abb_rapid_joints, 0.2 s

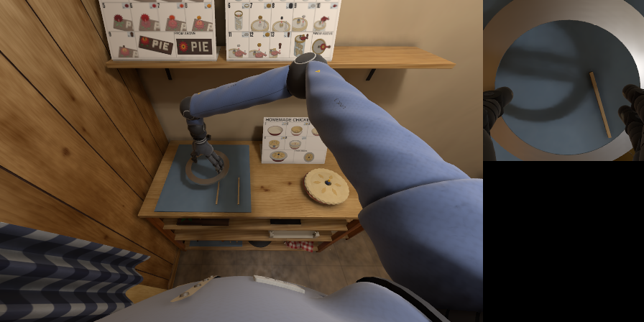R joints 93 -1 -112 84 -69 3 -71, 732 196 133, 2 0 -100, -39 -92 0, 141, tips 0 -78 179, 15 86 178, -15 86 178. Torso joints 870. Base. Head 0 49. Camera 138 -1 843, 66 0 -75, 0 -100 0
MoveAbsJ [92.5,-0.7,-111.7,84.3,-68.7,3.3,-71.5], vmax, fine, tool0;
g_MoveTo 141.4;
Set_thumb [0.0,-77.8,178.5];
Set_index [15.2,86.0,178.2];
Set_middle [-15.2,86.2,178.3];
Set_torso [870.2];
Set_base [0.0,0.0,0.0];
Set_head [0.0,48.6];

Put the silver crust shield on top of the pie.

MoveAbsJ [96.5,3.1,-110.9,89.9,-69.8,6.1,-70.2], vmax, fine, tool0;
g_MoveTo 152.3;
Set_thumb [0.0,-100.8,170.5];
Set_index [15.2,102.7,170.7];
Set_middle [-15.2,101.6,171.6];
Set_torso [862.6];
Set_head [0.0,48.5];
